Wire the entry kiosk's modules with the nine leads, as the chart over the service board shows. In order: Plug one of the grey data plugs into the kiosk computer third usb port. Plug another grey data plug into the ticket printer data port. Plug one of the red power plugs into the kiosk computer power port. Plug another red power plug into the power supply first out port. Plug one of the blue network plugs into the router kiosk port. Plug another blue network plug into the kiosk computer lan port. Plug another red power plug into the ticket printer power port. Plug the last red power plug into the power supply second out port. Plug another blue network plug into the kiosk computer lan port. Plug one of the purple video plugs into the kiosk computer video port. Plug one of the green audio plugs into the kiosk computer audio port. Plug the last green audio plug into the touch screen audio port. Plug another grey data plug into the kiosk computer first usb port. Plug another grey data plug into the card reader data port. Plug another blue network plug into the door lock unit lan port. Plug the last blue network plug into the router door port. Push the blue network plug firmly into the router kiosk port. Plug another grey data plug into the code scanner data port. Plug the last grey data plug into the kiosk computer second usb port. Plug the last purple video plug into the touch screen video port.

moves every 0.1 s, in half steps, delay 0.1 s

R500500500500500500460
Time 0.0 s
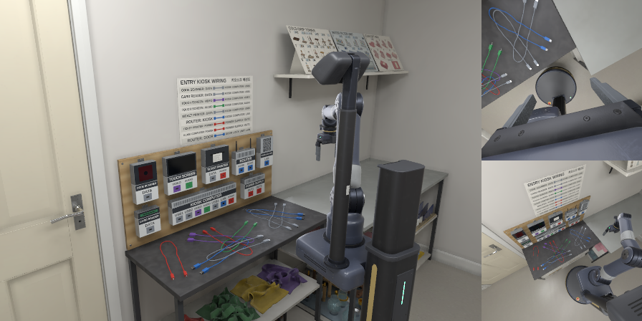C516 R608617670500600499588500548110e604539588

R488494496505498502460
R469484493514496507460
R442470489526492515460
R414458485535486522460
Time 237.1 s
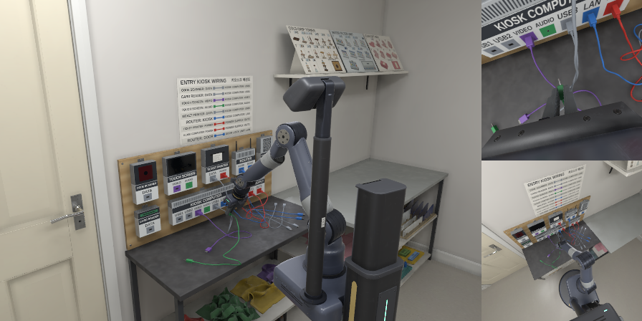C516 R480678646464586537572501569010e542571582

R420526580
R439524562
R458520541
R480512519
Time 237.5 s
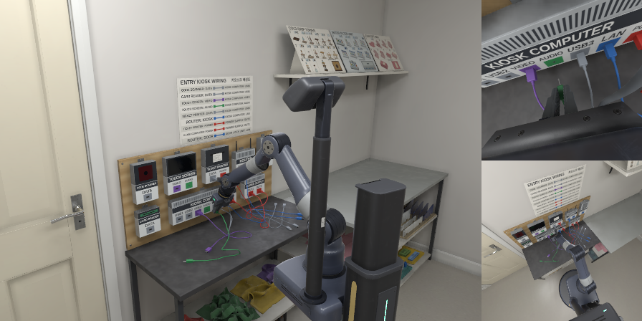C516 R465684661464585538573500569010e533583592

hold
R501498497
hold
hold
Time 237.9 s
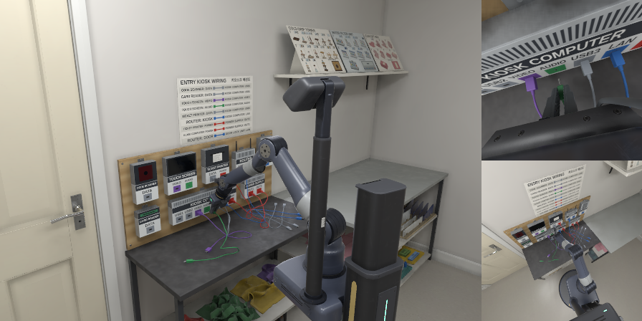C516 R463685663464585538573500569010e532583592

R502498499
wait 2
R501498502
R498498505
R494496507
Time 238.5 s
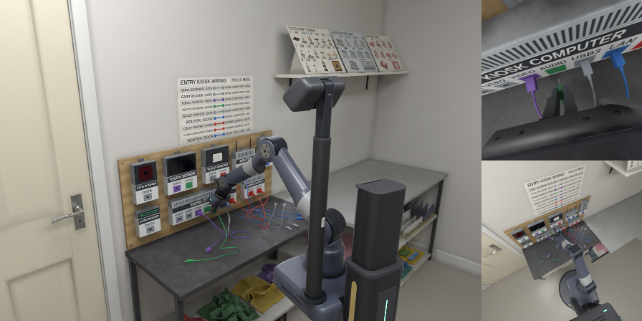C516 R463685663464585538572500569010e532584593

R494496507499500498500
R494496507
R494496507
R494498507
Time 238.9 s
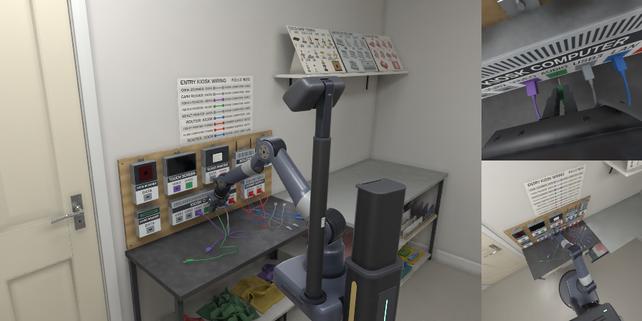C516 R461684665464585538572500569010e531585594

R494498507
R493498509
R494498507
R494498507
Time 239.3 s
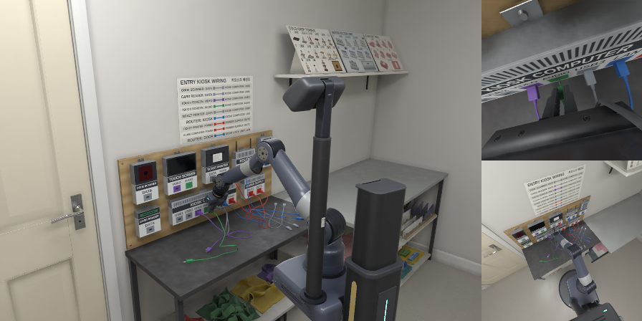C516 R459685667464586538572500569010e530587595

R493496509
R491496510
R491498510
R490498513
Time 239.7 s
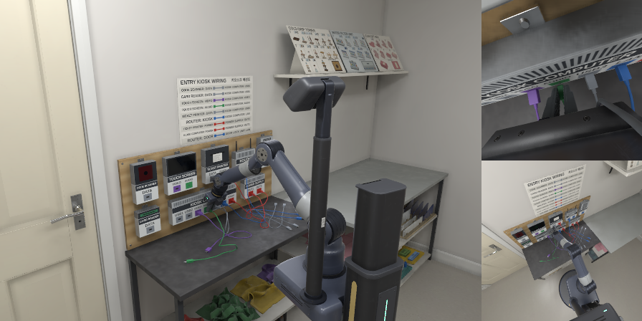C516 R458685668465586537573500569010e529589595

R488498513
R485498517
R486498514
R485498517
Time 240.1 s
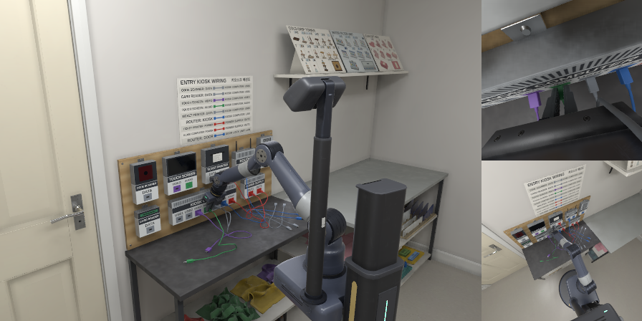C516 R457685669466586537573500569010e528590596

R482498520
R499500503503500503500
R499500503503500503500
hold
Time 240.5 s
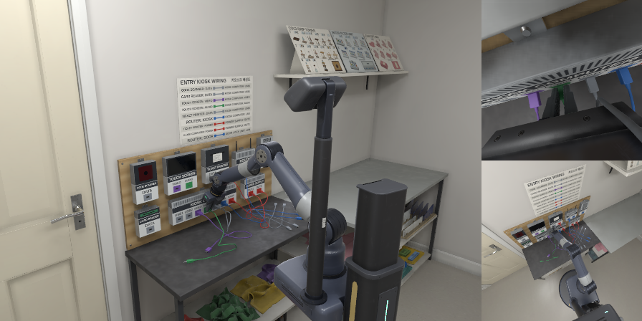C516 R457685669465586537573500569010e528589596

hold
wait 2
R500498500503500503500
R504498498
R503498497501500502500
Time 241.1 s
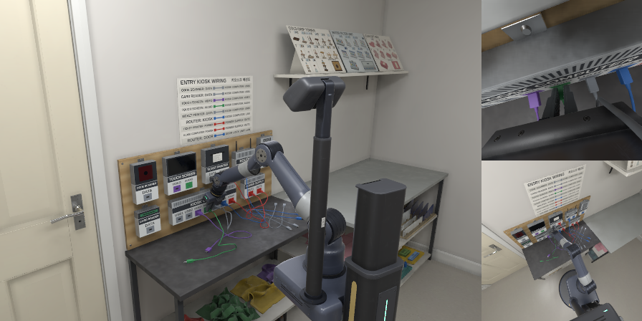C516 R457685669465585538573499569010e529589596

hold
hold
R505498496500500500511
hold
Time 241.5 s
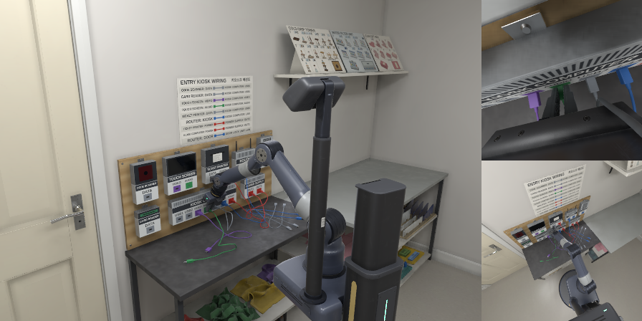C516 R457685669464585538573500569013e529589595

R504496498
hold
hold
hold
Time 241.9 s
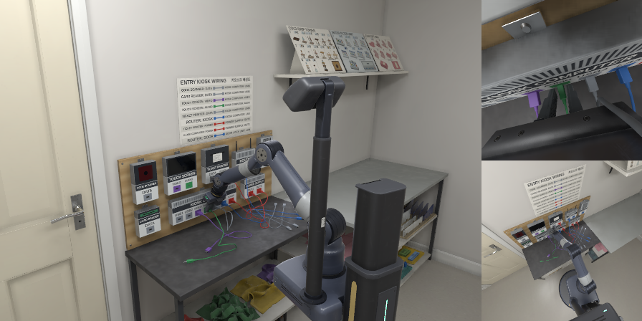C516 R458685669464585538573500569021e529589595

R516492485500500500506
R532486468
R554480446501496502500
R569482431501494502500
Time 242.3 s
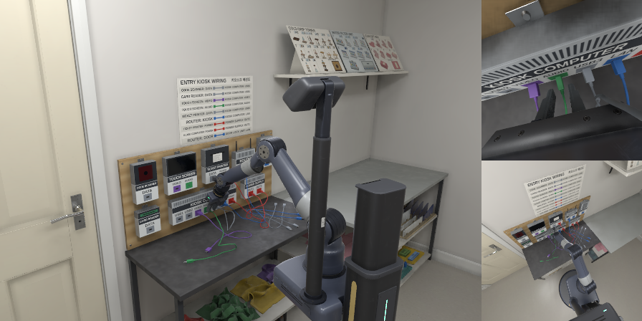C516 R464682662464585538572500570027e533582591

R580486420500490500500
R582492415500486500500
R583496412500484500500
R580500409500482500500
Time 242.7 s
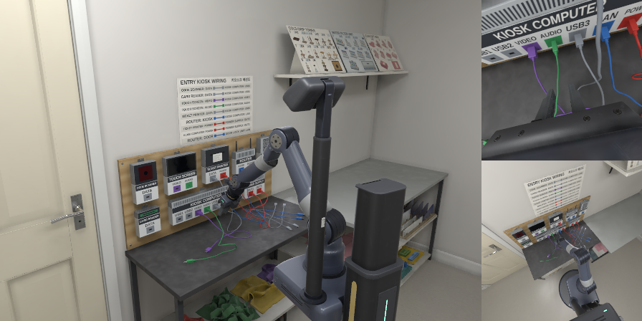C516 R481680644460585535565500576027e545569581

R565502400500476500500
R542500392500470500500
R499500390501464502500
R458502392499460503500
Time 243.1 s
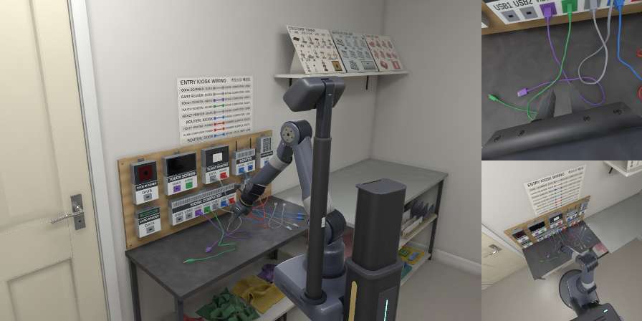C516 R489680621453584526548499588027e552563571

R430502401499460503500
R416500405499460503500
R411500409501460502500
R411502409499460503500
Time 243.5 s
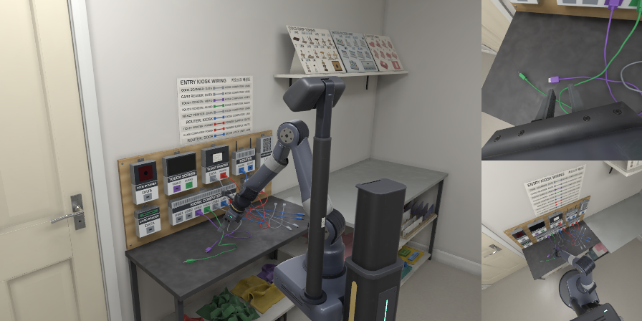C516 R472681601446583512520499598027e546564567

R410504411499458503500
R411510415499456503500
R418534432500454504500
R429556453500454504500
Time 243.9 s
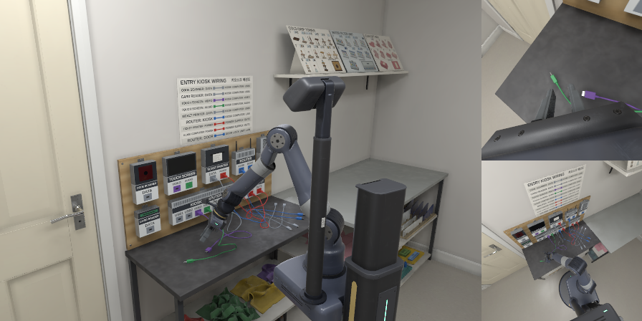C516 R454685584444583494488499599027e534569566

R452558478499464503500
R474546495499476503500
R490526502499488503500
hold
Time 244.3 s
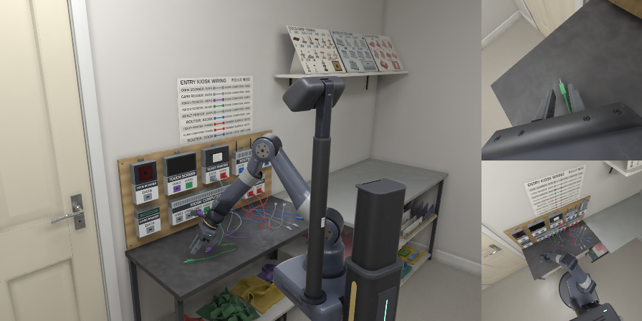C516 R447695581445582483470500595027e524578571

hold
hold
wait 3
R497510497500498500500
R494522496500496500500
